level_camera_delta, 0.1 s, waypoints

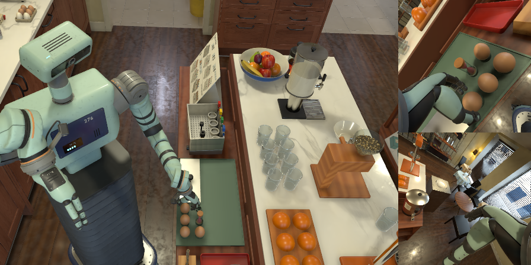R -239 684 386, 0 100 0, 66 0 -75, 81, tips 13 -10 103, 18 89 104, 3 90 105. L 17 1357 787, -35 94 6, -94 -35 3, 50, tips 12 -8 104, 18 -70 105, 3 -71 105. Base. Camera 1420, 4 74 67, 100 -5 0

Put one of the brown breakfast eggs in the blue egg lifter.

R500500499500500500500 L500516500500500500499t500499500i500501500m500501500 B500500500
